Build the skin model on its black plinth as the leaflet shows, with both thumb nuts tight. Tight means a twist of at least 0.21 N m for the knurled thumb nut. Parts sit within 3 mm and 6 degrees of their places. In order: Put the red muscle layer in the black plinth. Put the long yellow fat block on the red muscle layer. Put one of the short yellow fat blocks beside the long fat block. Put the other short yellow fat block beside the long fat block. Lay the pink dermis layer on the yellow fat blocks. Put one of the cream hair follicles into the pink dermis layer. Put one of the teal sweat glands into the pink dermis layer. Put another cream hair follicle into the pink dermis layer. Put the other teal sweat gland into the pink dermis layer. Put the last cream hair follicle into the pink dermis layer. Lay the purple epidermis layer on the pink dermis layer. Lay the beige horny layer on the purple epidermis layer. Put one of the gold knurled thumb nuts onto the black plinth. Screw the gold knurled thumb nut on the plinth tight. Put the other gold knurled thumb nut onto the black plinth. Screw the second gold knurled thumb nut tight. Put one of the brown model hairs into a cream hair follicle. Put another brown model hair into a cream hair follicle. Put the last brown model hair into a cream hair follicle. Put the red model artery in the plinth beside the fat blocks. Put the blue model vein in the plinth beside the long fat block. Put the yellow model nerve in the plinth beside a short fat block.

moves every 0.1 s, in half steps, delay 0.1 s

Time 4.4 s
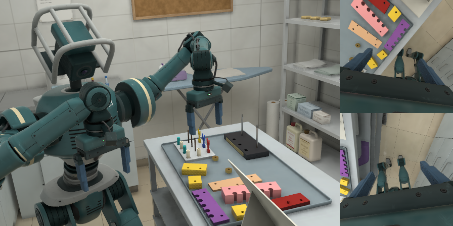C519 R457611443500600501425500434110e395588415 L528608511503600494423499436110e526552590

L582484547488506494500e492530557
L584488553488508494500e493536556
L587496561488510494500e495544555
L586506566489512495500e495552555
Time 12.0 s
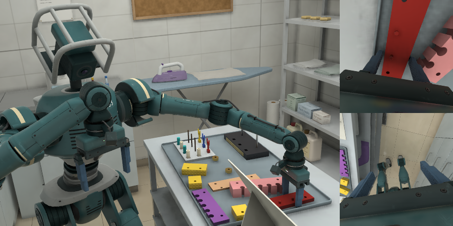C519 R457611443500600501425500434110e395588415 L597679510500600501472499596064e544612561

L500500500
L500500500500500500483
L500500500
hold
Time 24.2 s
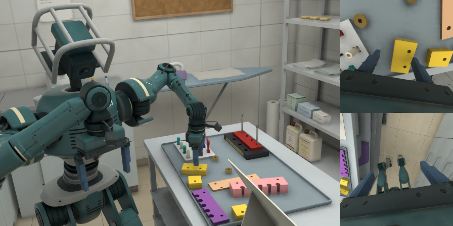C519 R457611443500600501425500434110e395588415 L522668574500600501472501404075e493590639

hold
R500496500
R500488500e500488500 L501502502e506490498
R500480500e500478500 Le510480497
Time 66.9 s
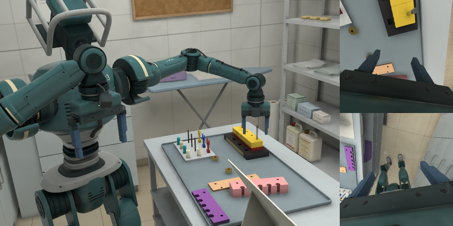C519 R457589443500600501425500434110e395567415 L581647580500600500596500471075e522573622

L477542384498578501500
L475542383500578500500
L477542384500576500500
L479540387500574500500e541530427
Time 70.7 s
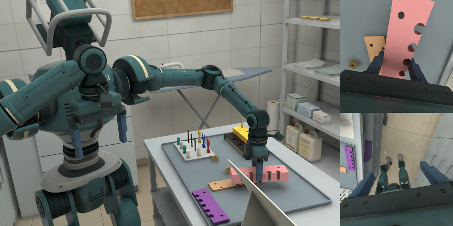C519 R457589443500600501425500434110e395567415 L573664536500600501496501400055e538585597

L528446615498544501500
L528446615500546500500
L527446618500546500500
L527446618500546500500
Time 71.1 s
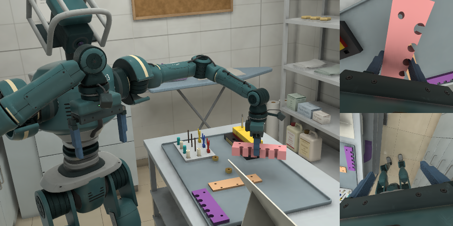C519 R457589443500600501425500434110e395567415 L579652560500600500464500407055e530578613

L529446620502546499500
L527450618502546499500e468492535
L529460620501546502500
L529472624500548500500
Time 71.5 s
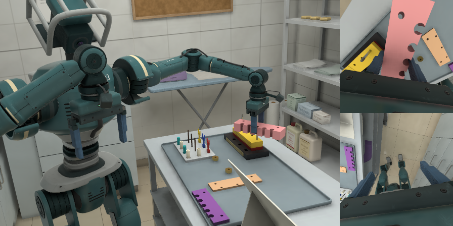C519 R457589443500600501425500434110e395567415 L585641586499600500435500424055e521573623

L530486626502548499500
L530494626502548499500
L527500618502548499500
L524502603502542499500
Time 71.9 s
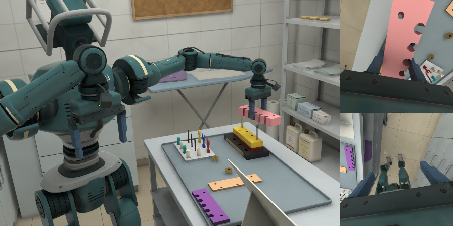C519 R457589443500600501425500434110e395567415 L592637613499600500412499452055e519573625

L520500577502530499500
L513500550502520499500
L506500523502510499500
L502500506502504499500
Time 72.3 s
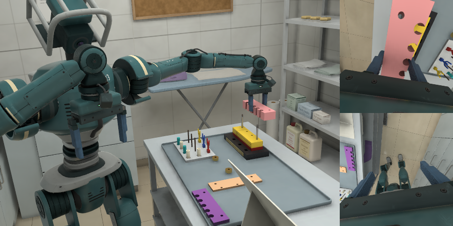C519 R457589443500600501425500434110e395567415 L596637630499600500404499473055e522574622

hold
hold
L481498491501500502500
L460500482503500505500
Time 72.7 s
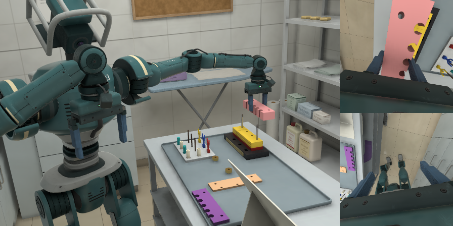C519 R457589443500600501425500434110e395567415 L596637632499600501403500476055e522574622

L444500473505498507500
L440500471502498506500
L455508478501500504500
L475514489
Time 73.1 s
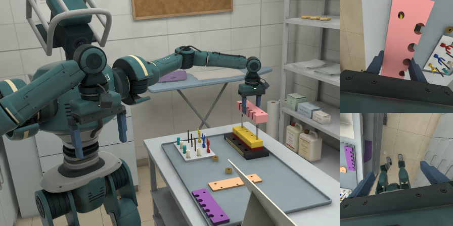C519 R457589443500600501425500434110e395567415 L587638627496600504403497475055e514570629

L491510494500500503500e495508503
hold
L499498498
hold
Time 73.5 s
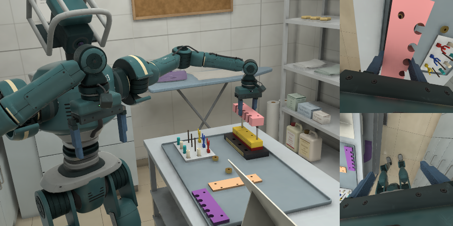C519 R457589443500600501425500434110e395567415 L582640625494600504403495475055e512571630

hold
L501502502
L501504502
L500506500
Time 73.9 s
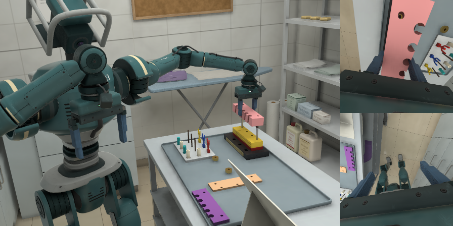C519 R457589443500600501425500434110e395567415 L582640625494600504403495475055e512571630

L499506498
L500506500
L500508500
L500508500
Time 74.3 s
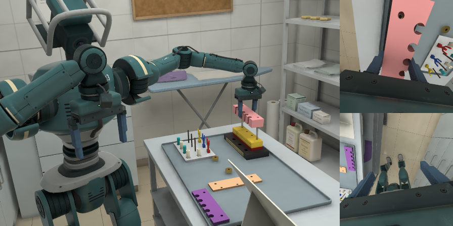C519 R457589443500600501425500434110e395567415 L582642625494600504403495476055e512571630

L500508500
L502508499
L502508499
L502506499
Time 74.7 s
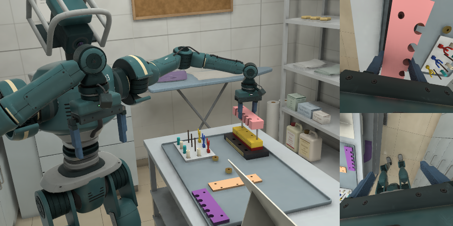C519 R457589443500600501425500434110e395567415 L582644625494600504403495476055e513571629

L502506499
L503508500
L503508500499500498500
L503506500499500496500
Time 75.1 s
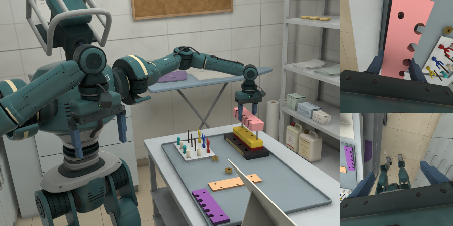C519 R457589443500600501425500434110e395567415 L582646625494600504403495476055e513571629

L503506500498500494500
L501508502497500492500
L500508503494500492500
L498504501
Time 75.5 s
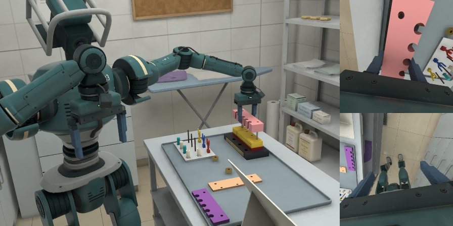C519 R457589443500600501425500434110e395567415 L582648625497600503403498476055e512571630

hold
hold
L500512500
L501526502
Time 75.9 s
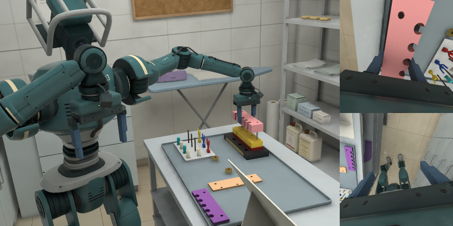C519 R457589443500600501425500434110e395567415 L582648625499600501403499476055e511571631

L501536502
L501538502
L501530502502500499500
L501522502
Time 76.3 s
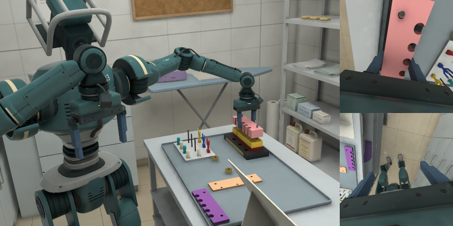C519 R457589443500600501425500434110e395567415 L582656625499600500403499476055e513572629

L501516502
L500512500
L500506500
L501502502
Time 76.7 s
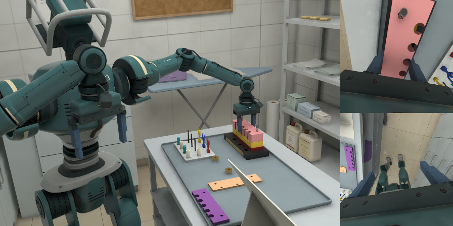C519 R457589443500600501425500434110e395567415 L582660625500600501403500476055e514573629

hold
hold
L500500500
hold
hold
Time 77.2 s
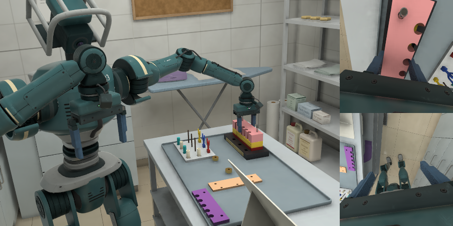C519 R457589443500600501425500434110e395567415 L582660625500600501403500476055e514573629

hold
L500498500
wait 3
L500498500500500500515
L500500500500500500512
hold
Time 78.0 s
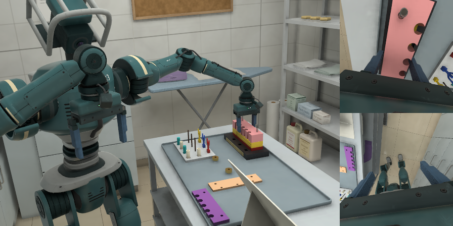C519 R457589443500600501425500434110e395567415 L582660625500600501403500476061e514573629

hold
hold
L500488500
L500470500
L488454494
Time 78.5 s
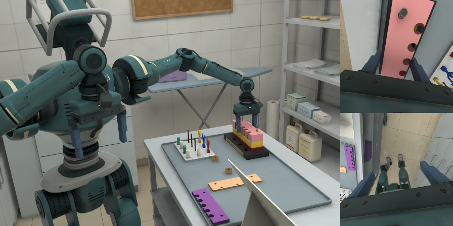C519 R457589443500600501425500434110e395567415 L582659625500600501403500476067e514573629

L470444482
L445456463
L422482445
L408504436
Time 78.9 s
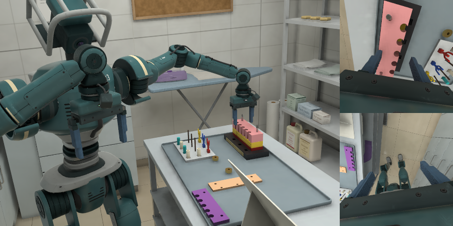C519 R457589443500600501425500434110e395567415 L575649621500600501403500476067e506569634

L403512432e445482522
L400514431
L399514430
L405514435
